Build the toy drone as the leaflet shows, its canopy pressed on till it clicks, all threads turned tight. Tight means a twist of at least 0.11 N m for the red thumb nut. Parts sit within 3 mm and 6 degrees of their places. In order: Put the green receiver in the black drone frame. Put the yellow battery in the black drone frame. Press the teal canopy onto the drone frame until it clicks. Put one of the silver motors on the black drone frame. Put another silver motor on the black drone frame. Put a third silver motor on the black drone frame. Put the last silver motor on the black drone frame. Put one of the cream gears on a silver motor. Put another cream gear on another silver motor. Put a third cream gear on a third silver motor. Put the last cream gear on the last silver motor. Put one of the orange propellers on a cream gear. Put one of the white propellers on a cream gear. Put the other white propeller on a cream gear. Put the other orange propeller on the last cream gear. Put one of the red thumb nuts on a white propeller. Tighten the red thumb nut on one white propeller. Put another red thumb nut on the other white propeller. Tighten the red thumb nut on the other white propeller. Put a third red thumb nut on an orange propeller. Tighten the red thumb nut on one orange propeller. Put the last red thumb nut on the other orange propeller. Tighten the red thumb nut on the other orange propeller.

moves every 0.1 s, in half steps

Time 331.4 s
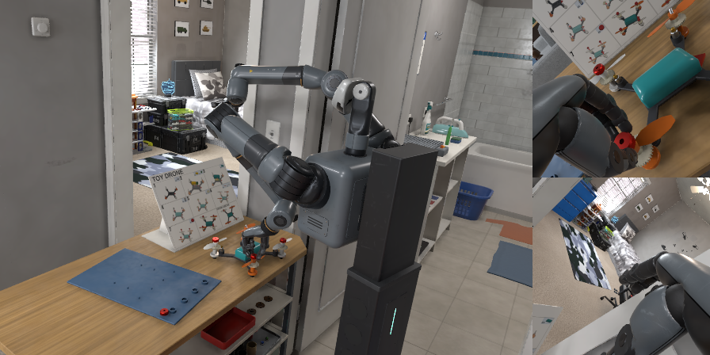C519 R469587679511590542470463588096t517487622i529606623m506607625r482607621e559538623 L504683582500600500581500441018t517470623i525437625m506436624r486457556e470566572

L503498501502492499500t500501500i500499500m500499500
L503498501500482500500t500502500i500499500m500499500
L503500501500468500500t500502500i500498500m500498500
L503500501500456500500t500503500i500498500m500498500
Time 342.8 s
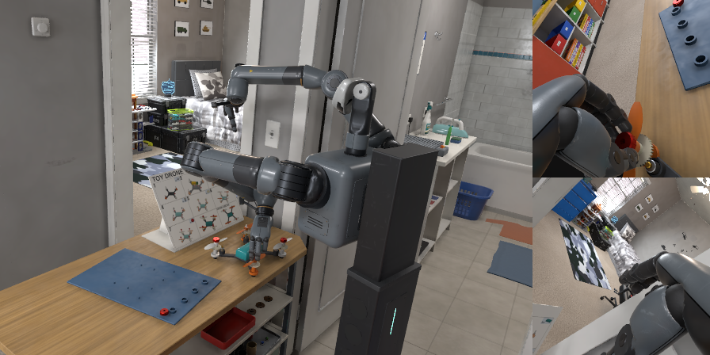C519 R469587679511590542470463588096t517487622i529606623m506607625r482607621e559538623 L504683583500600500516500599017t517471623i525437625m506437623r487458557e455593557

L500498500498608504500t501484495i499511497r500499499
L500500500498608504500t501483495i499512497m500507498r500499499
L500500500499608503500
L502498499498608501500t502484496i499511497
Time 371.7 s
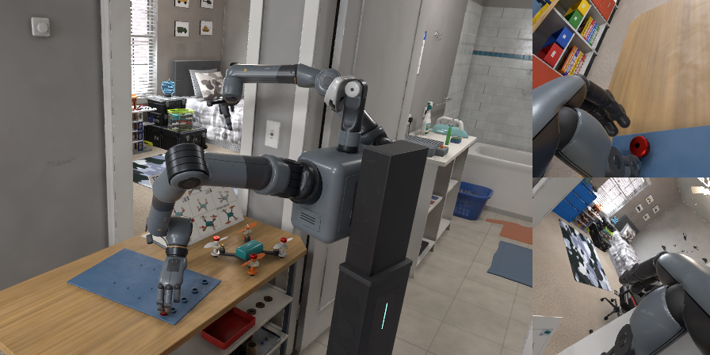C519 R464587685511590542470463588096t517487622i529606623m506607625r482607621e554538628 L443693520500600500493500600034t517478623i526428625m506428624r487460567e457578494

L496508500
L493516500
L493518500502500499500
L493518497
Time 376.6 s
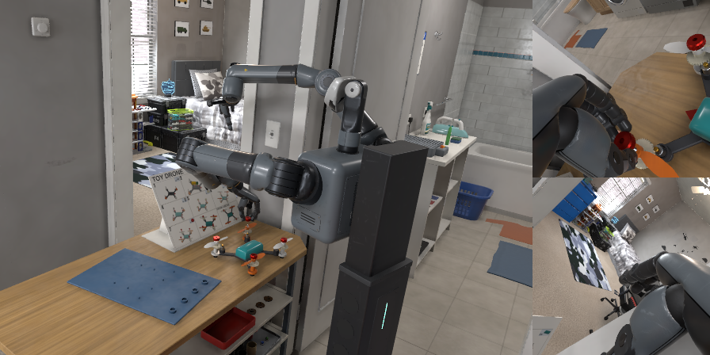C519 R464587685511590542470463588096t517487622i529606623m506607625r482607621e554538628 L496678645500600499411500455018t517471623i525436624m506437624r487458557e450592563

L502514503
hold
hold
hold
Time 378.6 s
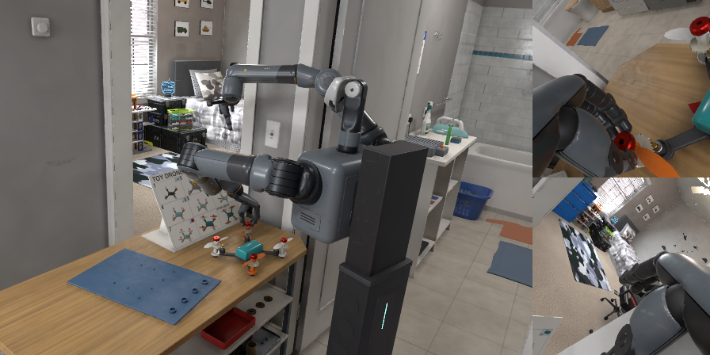C519 R464587685511590542470463588096t517487622i529606623m506607625r482607621e554538628 L496683647500600500411500454018t516472623i525437624m506437624r486457557e451596565

hold
Lt502492498
hold
hold
L500504500500524500500
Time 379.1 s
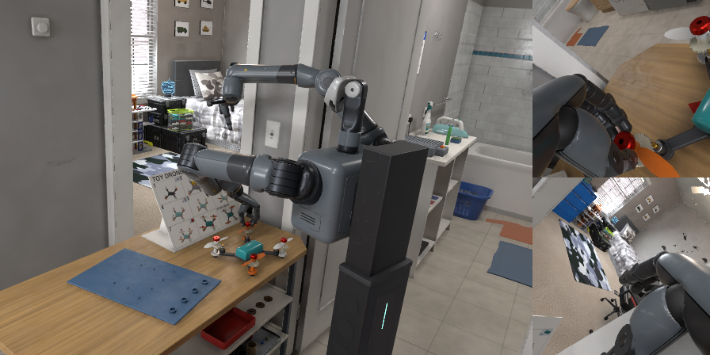C519 R464587684511590542470463588096t517487622i529606623m506607625r482607621e554538628 L496683647500600500410500456018t516471623i525437624m506437624r486457557e451596565

L501504502498550501500
L501504502497578502500
L501504502497598502500
L499504503497608502500
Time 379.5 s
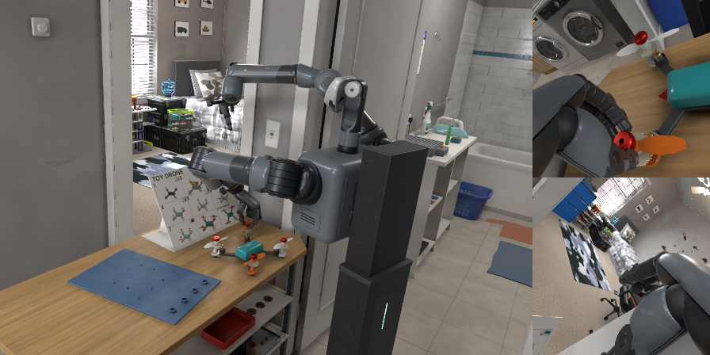C519 R464587685511590542470463588096t517487622i529606623m506607625r482607621e554538628 L496684647500600500401500517018t518471623i525436624m506438624r486457557e458601575

L498502501497610502500
L498502501498610504500
L499502503498610504500
L499500503498612504500
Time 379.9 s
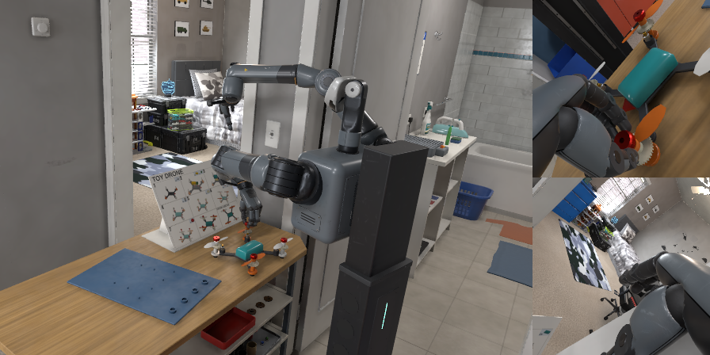C519 R465587685511590542470463588096t517487622i529606623m506607625r482607621e554538628 L495684647501600501446500584018t518471623i525436624m506438624r486457557e474603591

L499500503498612504500t498492498i500504499m500503500
L499500503498610504500e552468534
L499500503498610504500
L501500502498610504500
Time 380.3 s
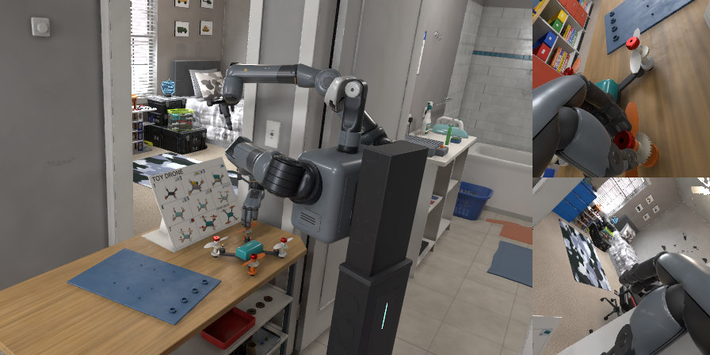C519 R464587685511590542470463588096t517487622i529606623m506607625r482607621e554538628 L495684647501600500527500596018t516471623i525436624m506437625r486457557e485596598

L501498502498610504500
L501498502498612504500
L501498502498610504500
L501498502499608503500t501493499m500505498
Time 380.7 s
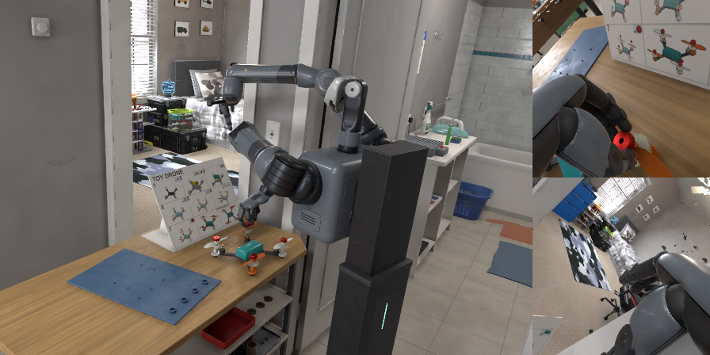C519 R464587685511590542470463588096t517487622i529606623m506607625r482607621e554538628 L495684647500600500590500544018t516471623i525436624m506437625r486457557e486584598

L501498502499608503500
L501498502498608504500
L500498500498608504500
L502498499498608501500e485442472
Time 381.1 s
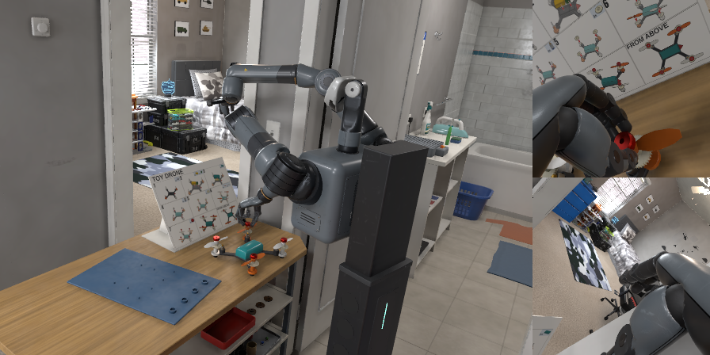C519 R464587685511590542470463588096t517487622i529606623m506607625r482607621e554538628 L495684647500600500593500463018t517471624i525436624m506437624r486457557e483570594

L502498499498608501500
L502498499498608504500
L499498498499602503500
L499498498498584501500
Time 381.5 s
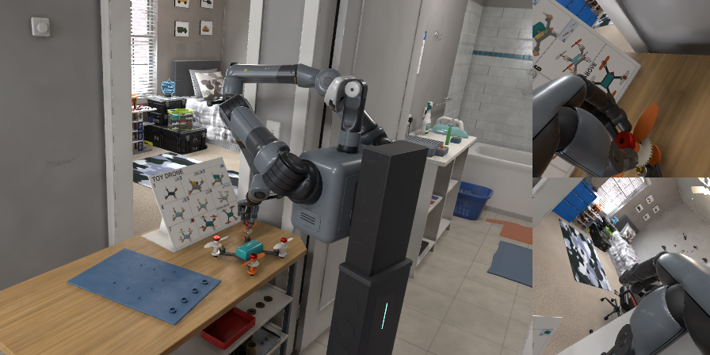C519 R464587685511590542470463588096t517487622i529606623m506607625r482607621e554538628 L496684647500600500538500408018t517471624i525436624m506437625r486457557e479561587

L499500498498560501500
L500500500500530500500
L500498500502508499500
hold
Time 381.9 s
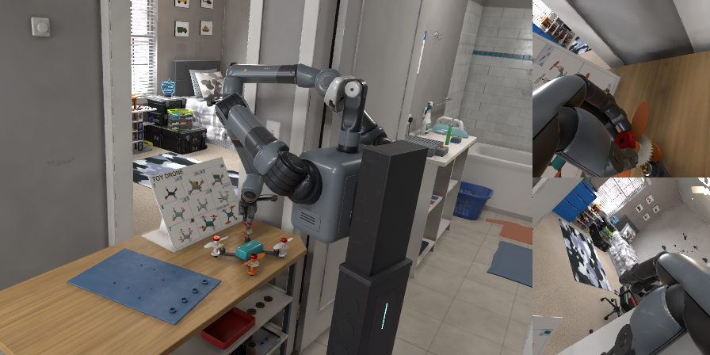C519 R464587685511590542470463588096t517487622i529606623m506607625r482607621e554538628 L496684646500600500518500402018t517471624i525436624m506437625r486457557e476560584

hold
L501500502500496500500t499495499i500503499m500504499
L501500502500492500500t500498500i500501500m500501500
L500498500500480500500t500501500i500499500m500499500
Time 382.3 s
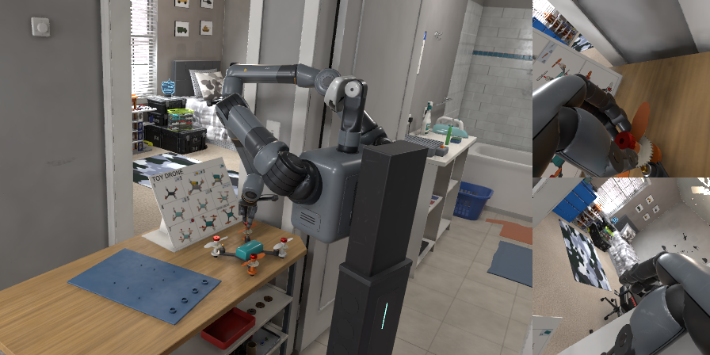C519 R464587685511590542470463588096t517487622i529606623m506607625r482607621e554538628 L496684647500600500523500403019t517472624i525435624m506436625r486457557e476560585

L500498500502468499500i500498500m500499500
L501500502502458499500t500502500i500498500m500498500e513506513
L500500500502446499500t501502500i500497500m500498500
L499498503502424499500t501506499i501494500m500493499r500501501
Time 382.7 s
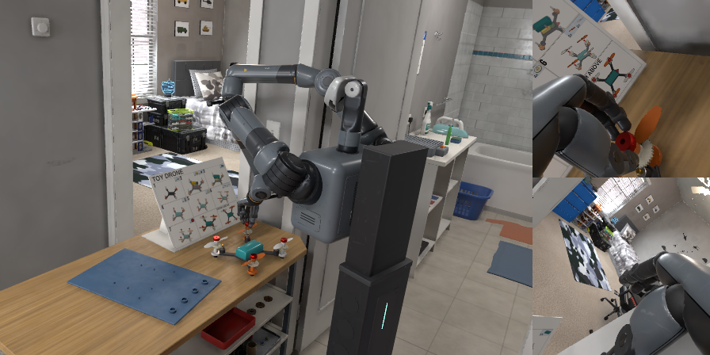C519 R464587685511590542470463588096t517487622i529606623m506607625r482607621e554538628 L495684647500600501557500418024t517474624i525433624m506434625r486457557e479562587

L501500502501406497500i500496500r500501505
L501500502501398497500t500503500i500497500r500503507e529538534
L500500500502394499500r500502507
L500500500502394499500r500501505
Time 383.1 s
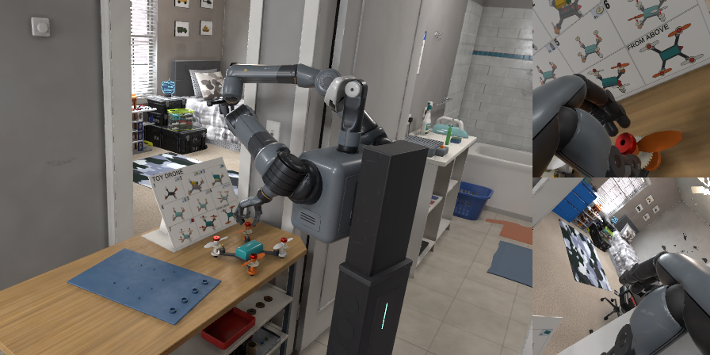C519 R464587685511590542470463588096t517487622i529606623m506607625r482607621e554538628 L495684647500600501596500473033t517478624i526429624m506428624r487460563e484569594

L500500500501396497500
L498500501501396497500
L498502501501396497500r500500501
L500502500502396499500
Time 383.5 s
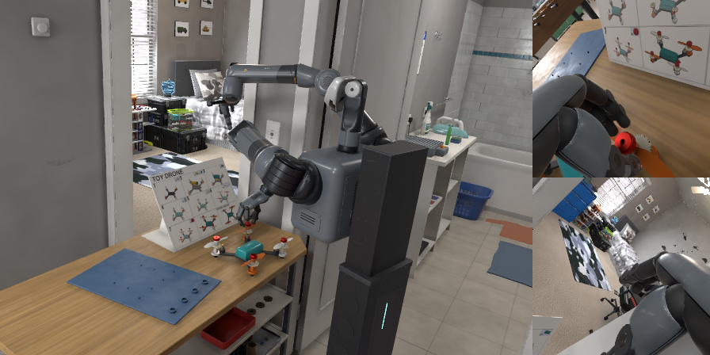C519 R464587685511590542470463588096t517487622i529606623m506607625r482607621e554538628 L495684647500600500581500559033t517478624i526429624m506428624r487460566e486583598

L497500499502396499500
L499500498503396498500
L500500500503396498500
L497502499503396498500
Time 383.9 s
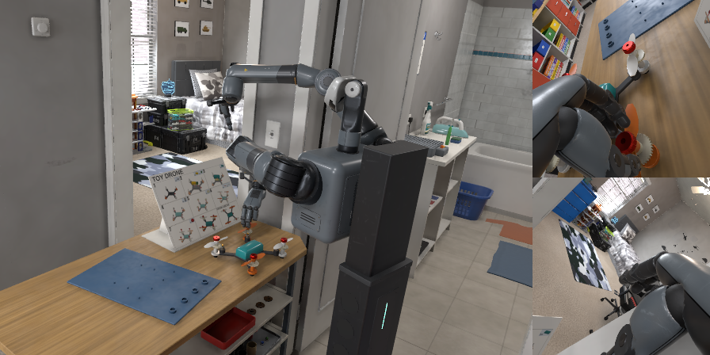C519 R464587685511590542470463588096t517487622i529606623m506607625r482607621e554538628 L495683648500600500513500599033t517478624i526429624m506428624r487460567e485596598

L497502499502396496500
L499502498502396496500e460524478
L499500498502396499500
L499500498503396498500
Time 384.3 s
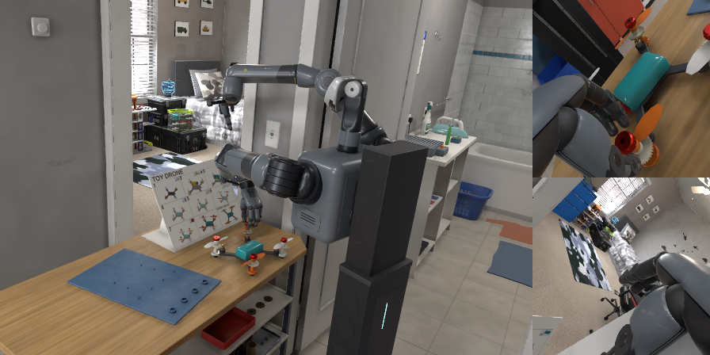C519 R464587685511590542470463588096t517487622i529606623m506607625r482607621e554538628 L495683648500600499438500578033t517478624i526429624m506428624r487460567e477602593

L501502497503396498500
L501500497503396498500
L502498499505396497500
L502498499506396498500e431476420
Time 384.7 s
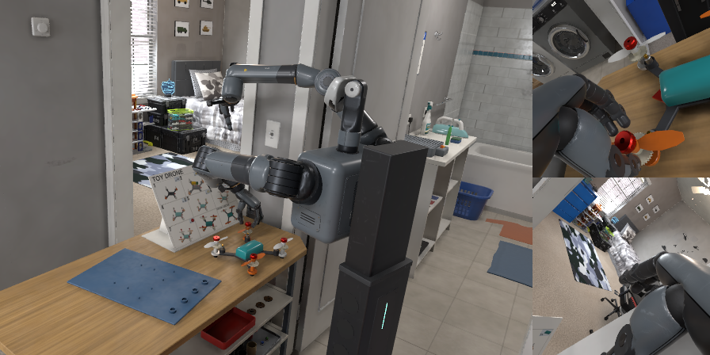C519 R464587685511590542470463588096t517487622i529606623m506607625r482607621e554538628 L496683647500600499400500510033t517478624i526429624m506428624r487460567e461601579

L502500499504400500500
L502498499503418498500
L503498498505442497500
L504498500504470500500
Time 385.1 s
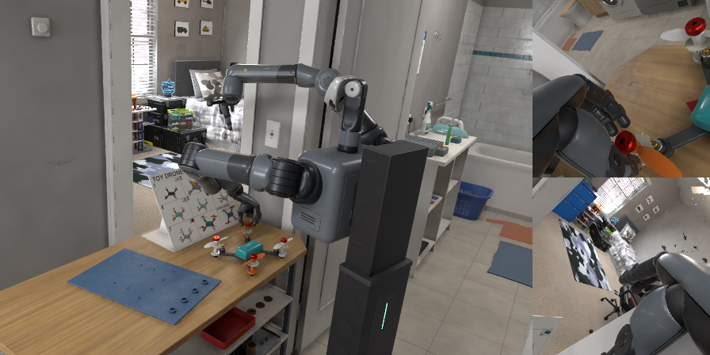C519 R464587684511590542470463588096t517487622i529606623m506607625r482607621e554537628 L496683647500600500410500456033t517478624i526429624m506428624r487460567e452596566

L503498501502490499500
hold
hold
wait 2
L501500497
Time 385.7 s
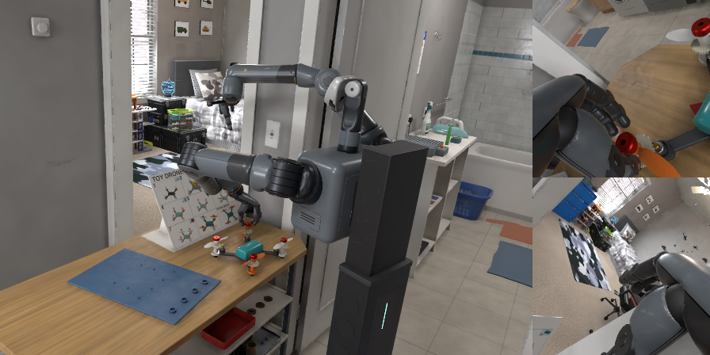C519 R464587685511590542470463588096t517487622i529606623m506607625r482607621e554537628 L496683647501600500411500454033t517478624i526429624m506428624r487460567e451595565

L501502497
hold
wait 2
L500498500t500494500i500504500m500504500
L500498500501502502500
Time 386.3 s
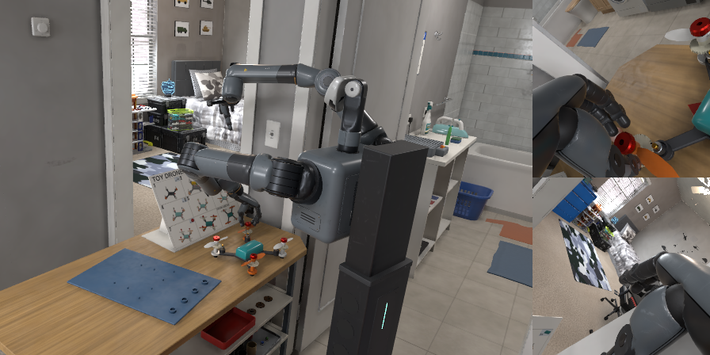C519 R464587685511590542470463588096t517487622i529606623m506607625r482607621e554537628 L496683647500600500411500454031t517477624i526429624m506429624r487460567e451595565

Li500504500m500504500
L500500500500502500500t500496500i500504500m500504500
Lt500500499i500504500m500504500
Lt500501499i500504500m500504500
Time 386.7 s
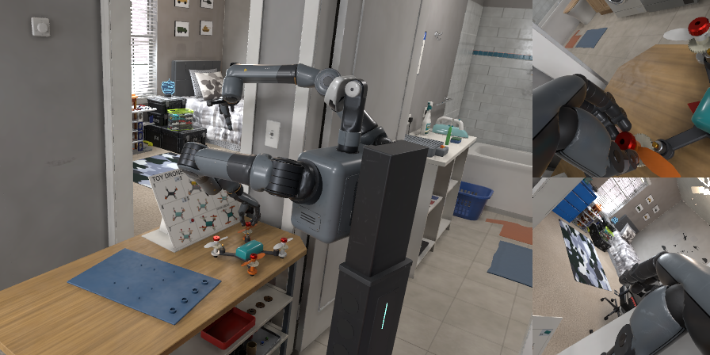C519 R464587685511590542470463588096t517487622i529606623m506607625r482607621e554537628 L496683647500600500410500455021t517472624i525435624m506435624r487460567e451595565

L502500499500502500500t500491498i500503499m500502499r500500499
L500500500498506501500t501480494i499507497m500506497r500500497
L500500500498524501500t502478493i499508497m500507496
L501500502498548501500t502478492i499510497m500509496r500500497
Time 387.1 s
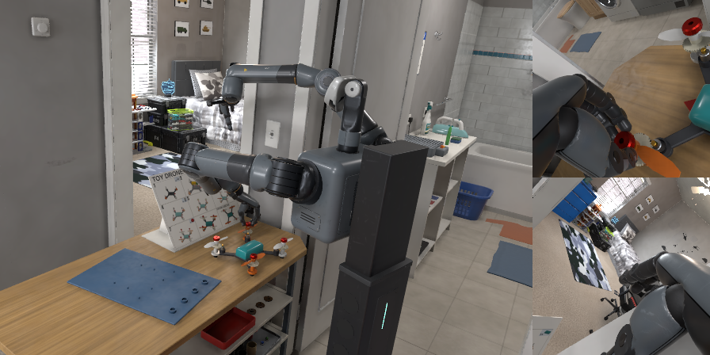C519 R464587684511590542470463588096t517487622i529606623m506607625r482607621e554537628 L496683647500600500407500463017t517469623i525436624m506436624r487460564e452596567

L500500500498576501500t502478492i499511497m500510496r500500497
L500500500498596501500t503476491i499513496m500511496r500500497
L500500500497606502500t503473489i499514495m500513494r500500497
L500498500498610504500t504472488i499514495r500500497
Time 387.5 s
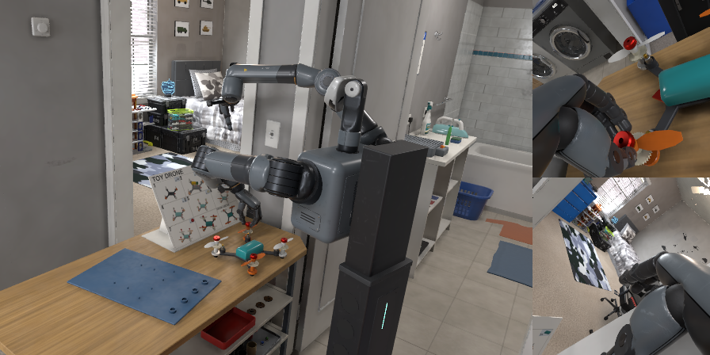C519 R464587685511590542470463588096t517487622i529606623m506607625r482607621e554537628 L495683647501600501405500530016t517469623i525436624m506436623r487460561e462601580

L500498500498610504500t504472489m500513495
L500498500496608505500t503473490r500499498
L500498500496608505500t503475491i499513496m500512496r500499498
L500498500498610504500t503477491i499512496m500511496
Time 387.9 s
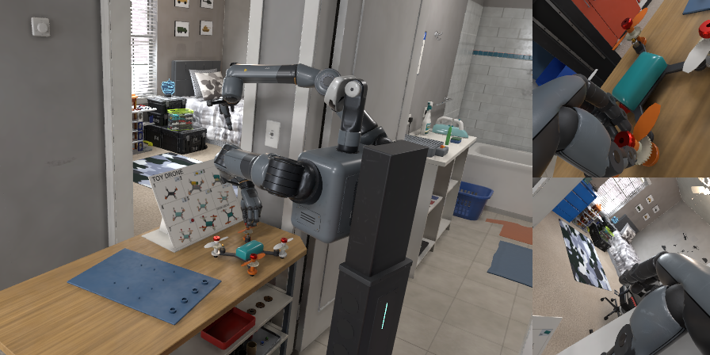C519 R464587685511590542470463588096t517487622i529606623m506607625r482607621e554537628 L495684647501600500457500590016t517469623i525436624m506436624r487459558e478602594

L500498500498610504500t502479493i499510497m500509497r500499499
L500498500499610506500t502481494i499509497m500508497
L500498500499610506500t501483494r500499499
L500498500498608504500t501483495i499508498m500507497e513438506
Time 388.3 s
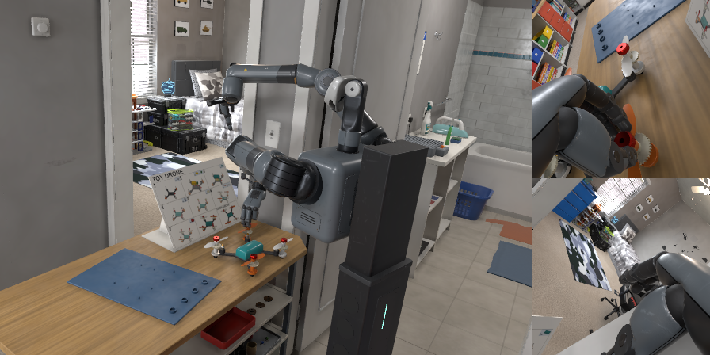C519 R464587685511590542470463588096t517487622i529606623m506607625r482607621e554537628 L495684647501600500539500592016t517469623i525436624m506436624r487458557e485594598

L500498500498608504500t501484495
L500498500498608504500t501483495
L500498500499608503500
L500498500499608503500
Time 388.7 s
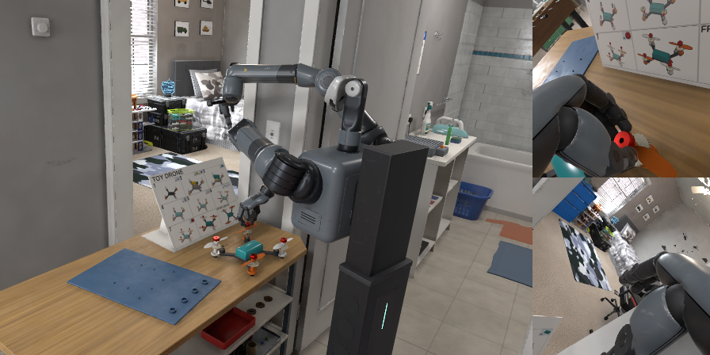C519 R464587685511590542470463588096t517487622i529606623m506607625r482607621e554537628 L495684647500600500594500533017t517469623i525436624m506436624r486458556e485580597

L500498500498606504500
L502498499497606502500t501485495
L500498500497606502500
L500498500499606503500e483450468
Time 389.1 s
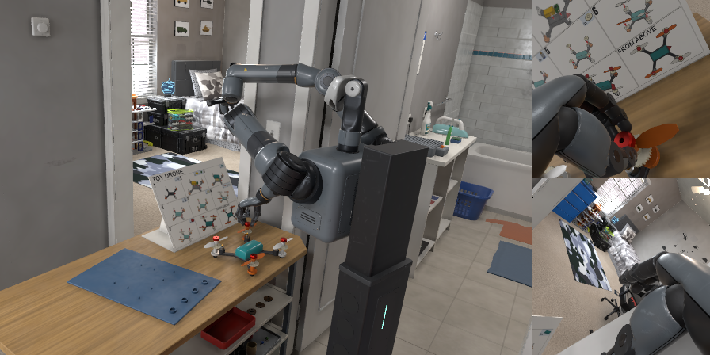C519 R464587685511590542470463588096t517487622i529606623m506607625r482607621e554537628 L495684647500600499588500453017t517469623i525436624m506436624r486458556e481568592

L500498500499606503500
L501498497499604503500t502484495i499509497
L501498497498584501500t502483495m500508497
L499500498498560501500
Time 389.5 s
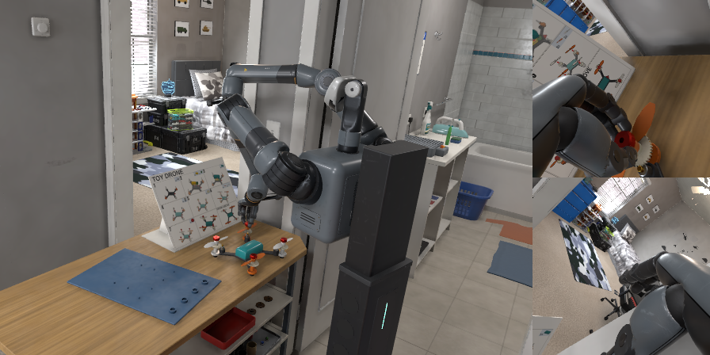C519 R464587685511590542470463588096t517487622i529606623m506607625r482607621e554538628 L496684646500600500532500405016t518469623i525435624m506436624r486458556e477560585

L500500500500532500500i499510497
hold
hold
hold
hold
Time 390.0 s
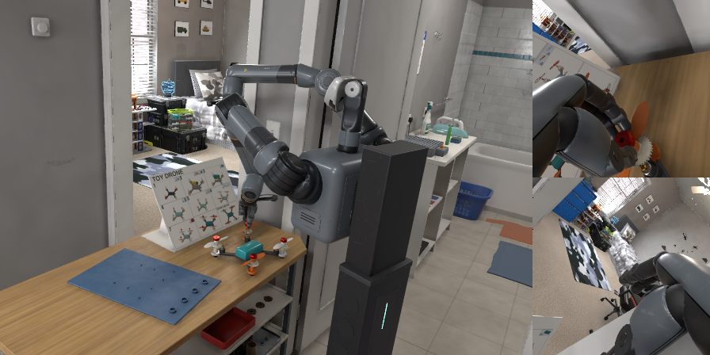C519 R464587685511590542470463588096t517487622i529606623m506607625r482607621e554538628 L496684646500600500518500402016t518468623i525435624m506436624r486458556e476560584

L499498503t501484495
hold
hold
L499498503501496502500t500492498i500505499m500504499
L499498503501492502500t500499500i500500501m500501500
